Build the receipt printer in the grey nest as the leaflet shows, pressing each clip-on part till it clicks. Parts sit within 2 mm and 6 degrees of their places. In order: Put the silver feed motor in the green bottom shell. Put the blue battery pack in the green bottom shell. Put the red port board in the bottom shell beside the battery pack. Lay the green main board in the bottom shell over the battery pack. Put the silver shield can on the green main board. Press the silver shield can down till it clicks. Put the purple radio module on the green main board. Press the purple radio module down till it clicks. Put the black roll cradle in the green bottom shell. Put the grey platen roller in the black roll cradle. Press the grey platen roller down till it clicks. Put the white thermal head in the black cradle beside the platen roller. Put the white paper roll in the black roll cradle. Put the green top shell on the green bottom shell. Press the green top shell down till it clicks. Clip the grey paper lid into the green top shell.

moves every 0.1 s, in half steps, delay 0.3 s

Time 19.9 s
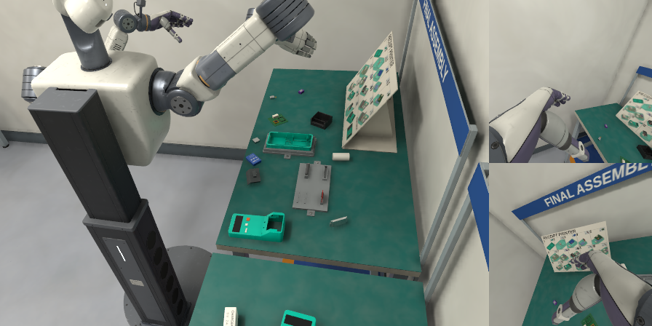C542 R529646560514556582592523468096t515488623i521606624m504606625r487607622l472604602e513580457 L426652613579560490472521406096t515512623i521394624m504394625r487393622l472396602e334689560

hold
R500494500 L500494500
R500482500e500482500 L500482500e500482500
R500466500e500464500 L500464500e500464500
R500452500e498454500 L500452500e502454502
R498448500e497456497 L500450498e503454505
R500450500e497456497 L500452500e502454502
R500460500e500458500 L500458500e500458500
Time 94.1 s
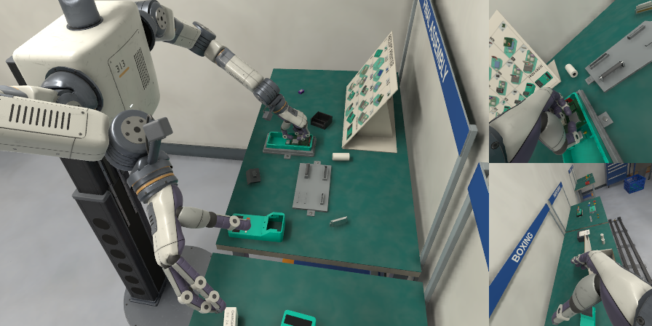C542 R484613326581556485468523408096t515488623i521606624m504606625r487607622l472604602e381548342 L525729529498600502402498520003t517468607i518442608m506456574r490460566l479461560e443649583

L500510500t500501499i500501499
L500514498t500499498i500504498m500500498r500500498l500499498
L500514500t500500499i500501499m499500500r499500500l501500500
L500514502t500497499i500503499m500500498r500500498l500500499
L498518502500500500500t501496499m500500497r500500497l501500497
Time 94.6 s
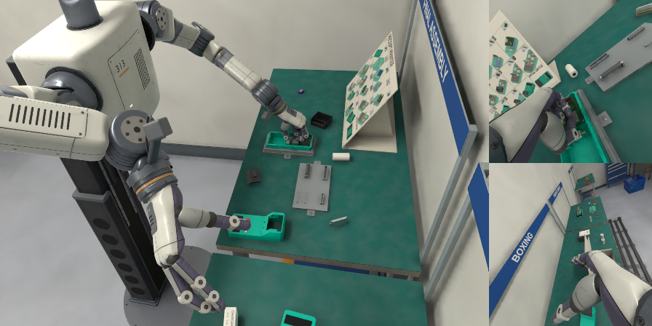C542 R484613326581556485468523408096t515488623i521606624m504606625r487607622l472604602e381548342 L525731529500600500402500520000t517464606i519444608m506456574r490460566l479461560e443650583

L498518502l501500497
Lm500500497r500500497
Li500501501m500500497r500500497l500500498
Lm500500497l500500498
hold
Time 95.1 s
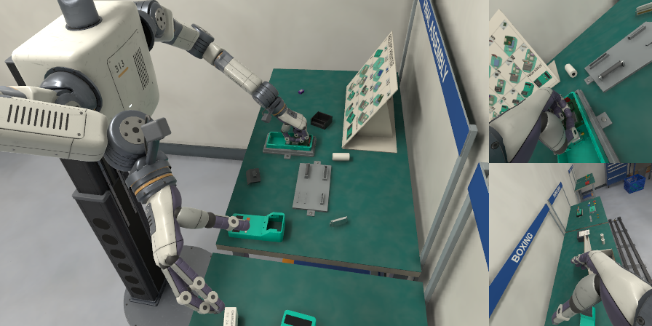C542 R484613326582556485468523408096t515488623i521606624m504606625r487607622l472604602e381548342 L525732528501600499402501520000t518461604i519447605m506456570r490460562l479461556e443651582

L493508503t500500501i500499502
L493494503t500502502i499496503m500500502r500500502l500500502
L496484501t500505502i499493503m500500505
L500480500t500505502i499493502m500500505r499499505l500499504
L500474500m500500505l500500503
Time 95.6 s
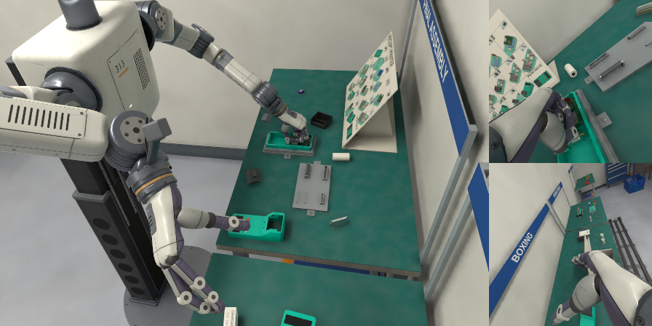C542 R484613326581556485468523408096t515488623i521606624m504606625r487607622l472604602e381548342 L525732529500600500402500520000t518461605i519446606m507456568r490460560l479461555e442650583

L500464500m500500502
L500466500m500500502r500500502l500500501
L500476500l500500501
L500486500
hold
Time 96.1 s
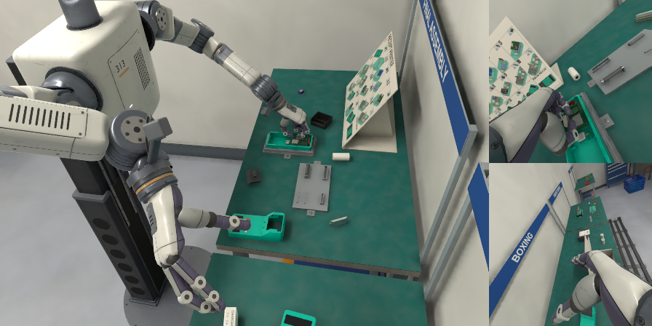C542 R484613326581556485468523408096t515488623i521606624m504606625r487607622l472604602e381548343 L525724529500600500402500520003t518466607i518439608m507456574r490459565l478461559e443646585

Ll501500500
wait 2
Lt499501502i499499503
Lt500508509i497489512
Lt500525517i497472517
Lt500535516i497461512
Lt498536507i500468503
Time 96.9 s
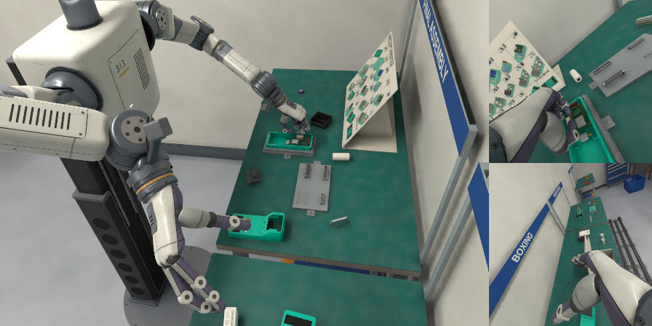C542 R484613326581556485468523408096t515488623i521606624m504606625r487607622l472604602e381548342 L525722529500600500402500520005t518467608i518438610m507456574r490460566l479461559e443645586

hold
Lt498511497
hold
hold
hold
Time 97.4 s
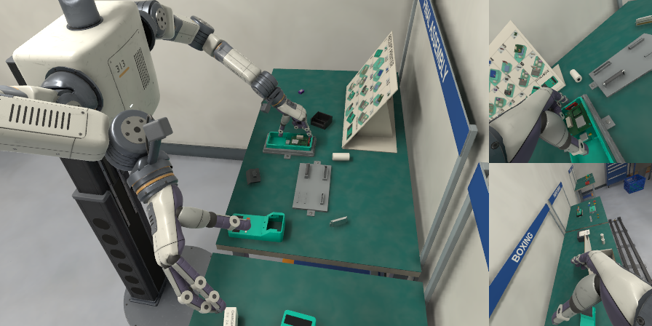C542 R484613326581556485468523408096t515488623i521606624m504606625r487607622l472604602e381548342 L525722529500600500402500520068t516509624i515396624m507456575r490460566l479461559e443645586

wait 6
L500500502t500498501i500501500
L502500511500498500500t500481502i500512501
L505500524498494498500i500512501
L508498545497488497500i500511500
L510496566495480495500t500489500i500510500
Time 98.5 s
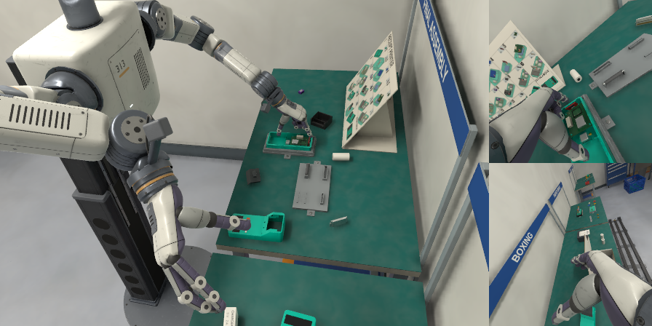C542 R484613326581556485468523408096t515488623i521606624m504606625r487607622l472604602e381548342 L525722529500600500402500520069t515511623i515397625m507456575r490460566l479461559e443645586

L512496587493474494500t500487500i500512500
L515496600491472494500t500487500i500512500
L517494606491470494500i500511500
L517494606491468494500t500498500i500505500e488466518
L517492606489468493500t500498500i500505500
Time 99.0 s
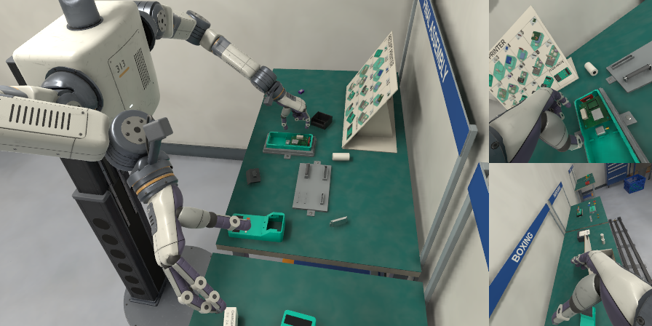C542 R484613326581556485468523408096t515488623i521606624m504606625r487607622l472604602e381548342 L527722545504600496400504503033t515485625i515418626m507456575r490460566l479461559e438638591

L517492606489468495500t500498499i500504499m500500499r500500499
L517494606489468495500t500493499i500509499m500500497r500500497l500500498
L518494604489470495500t500498500i500502500m499500500r500500499l500501500
L517496606489470495500t500495499i500505499m500500499r500500499l500500499
L517498606488470497500t500503500i500497500m500500502r500500502l500500501
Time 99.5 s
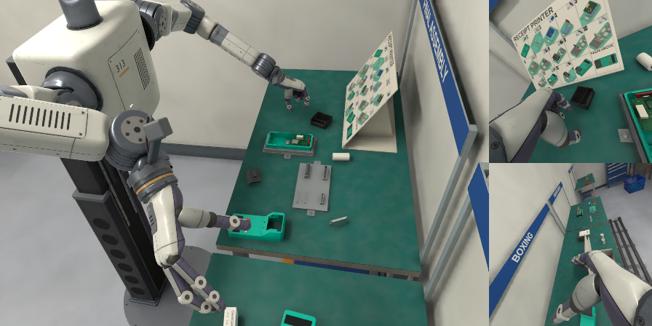C542 R484613326581556485468523408096t515488623i521606624m504606625r487607622l472604602e381548342 L532720571511599489403508477023t515479625i515427625m507456574r490460566l479461559e436632595

L516502604488470497500
L516504604488470499500r500500501
L517512600488470499500
L516516594490472498500
L513528572490476500500e524548475
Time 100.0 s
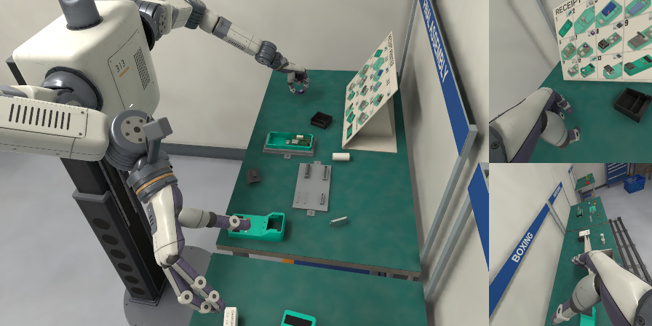C542 R484613326581556485468523408096t515488623i521606624m504606625r487607622l472604602e381548342 L537719599518597481414507450019t515477624i516429625m506456574r490460566l478461559e438628595

L509532551492482500500
L503534525494490501500
L502524509498494500500
L500516500
L500506500
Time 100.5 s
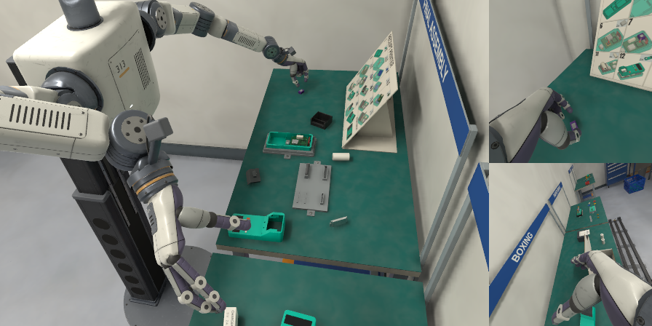C542 R484613326581556485468523408096t515488623i521606624m504606625r487607622l472604602e381548343 L540725621524594476428500430021t515478624i515428625m506456574r490460566l478461559e446638589

hold
hold
hold
hold
hold
L500504500
